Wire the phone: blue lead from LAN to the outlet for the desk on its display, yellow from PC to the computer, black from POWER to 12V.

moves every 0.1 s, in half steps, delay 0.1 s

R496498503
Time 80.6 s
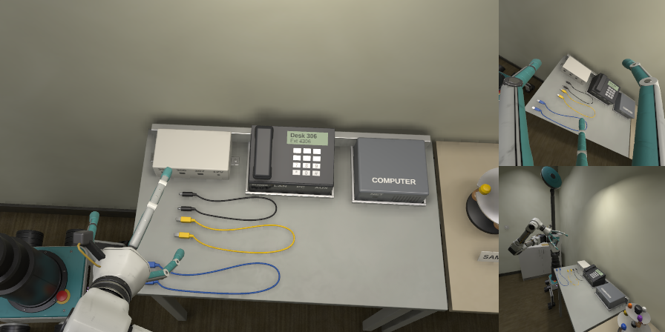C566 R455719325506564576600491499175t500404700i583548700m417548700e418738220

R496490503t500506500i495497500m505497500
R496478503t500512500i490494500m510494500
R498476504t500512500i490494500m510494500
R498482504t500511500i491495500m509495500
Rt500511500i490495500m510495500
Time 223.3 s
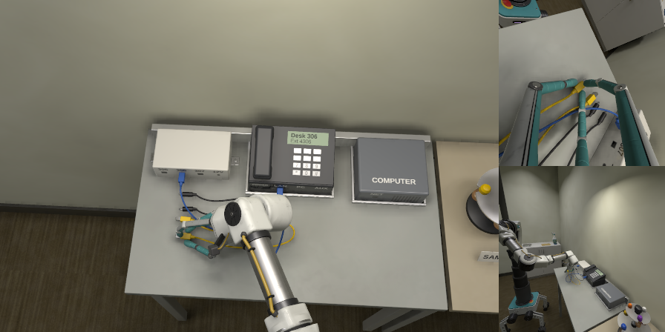C566 R461807341432573504469466589016t500483700i509505700m486509700e522733248

Rm513492495
Rt500508498i498499499m512489494
Ri496498498m511488494
Ri494497498m509488495
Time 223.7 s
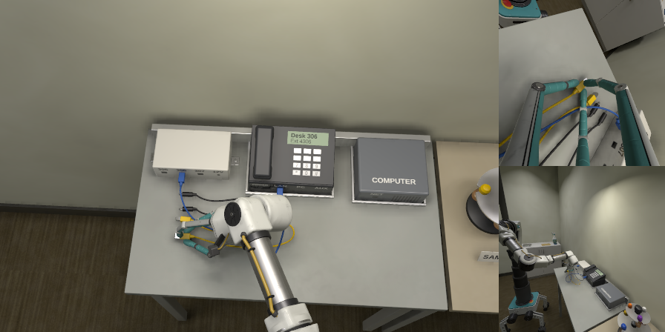C566 R461807341432573504469466589011t500487700i510505700m492508698e522733248

Ri492497498
Ri490497498
Ri489497497
hold
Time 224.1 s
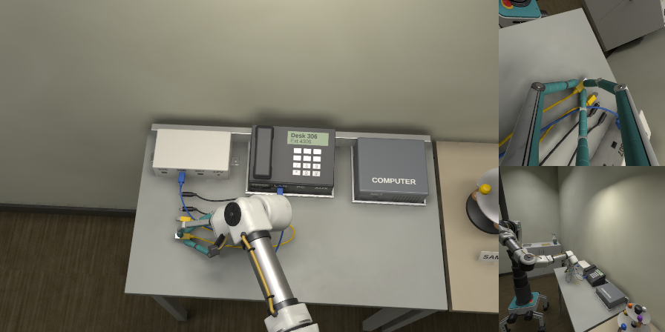C566 R461807341432573504469466589010t500486700i508504700m492508698e522733248

hold
Rt500513496i499500499m511489495
Rt500514496i499499498
Rm511489494
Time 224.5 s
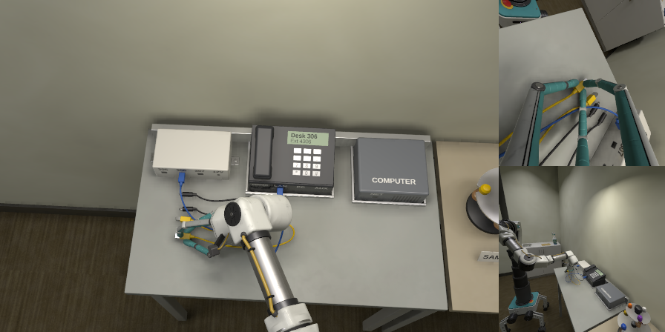C566 R461807341432573504469466589010t500487700i508505700m492508698e522733248

Rt500512497i496498498m510487494
Rt500511497i494496498m510486494
Ri492495498
hold
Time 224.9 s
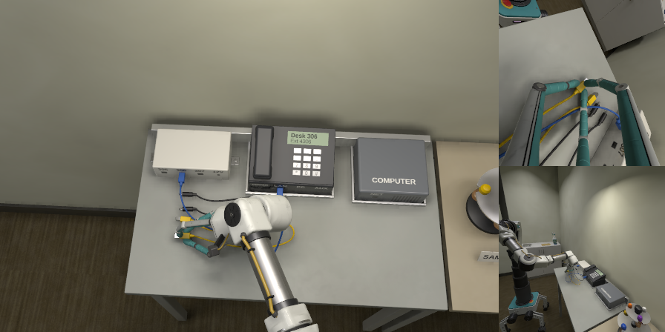C566 R461807341432573505469466589011t500488700i510506699m492510698e522733248

hold
hold
R498494499
R498486499
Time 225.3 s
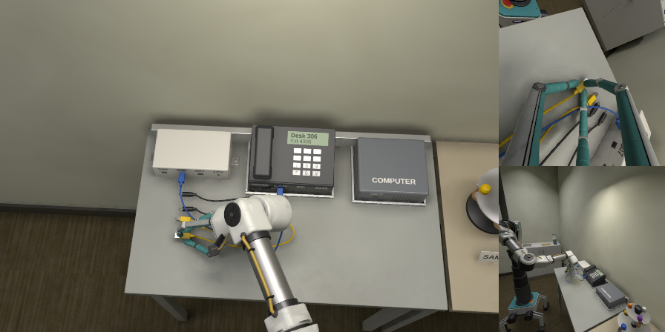C566 R461807341432573505469466589010t500488700i509505700m492509698e522733248

R496472498500504500500
R499456497499512502500i497499499e521482484
R504444495499520502500i496498498e533476469
R508440493498524504500i495497498
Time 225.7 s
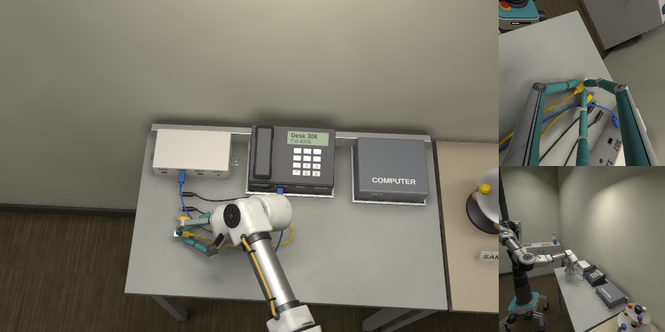C566 R461803341432573507473466590010t500488700i509505700m492509698e524732247

R507456495498520504500i493496497
R502474496i492496497
Ri490495497
hold
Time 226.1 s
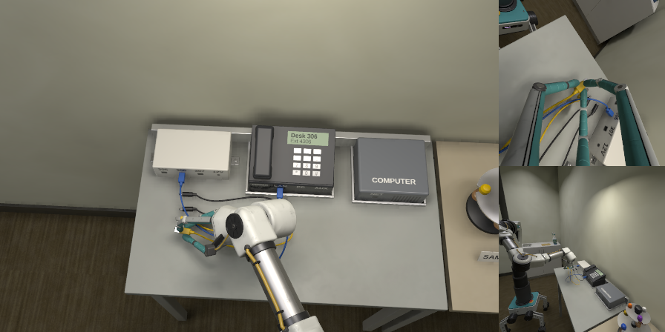C566 R462797341432572513482466592010t500488700i509505700m492509698e529729242

hold
R499498497
hold
hold
R498498499
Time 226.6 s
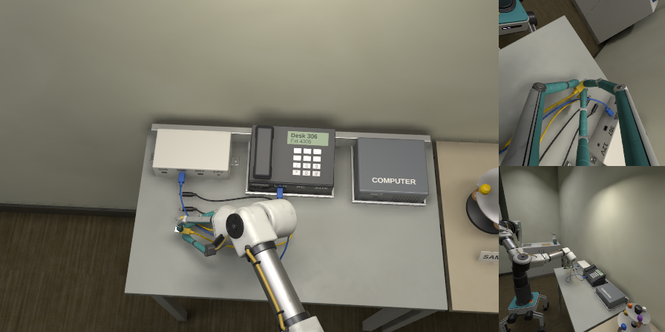C566 R462796341431572513483466593010t500488700i508505700m492509698e529729242

hold
R498498499
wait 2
R516480499496514503500
R536462499495528506500
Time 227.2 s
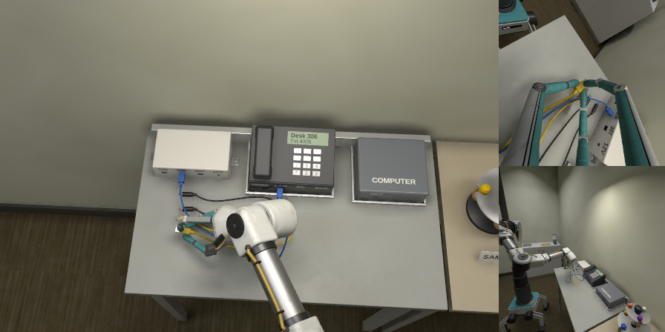C566 R462796341431571513483466593010t500488700i508505700m492509698e529729242

R553448501492540507500
R558444499491544509500
R561442503490546511500
R563444503490546511500
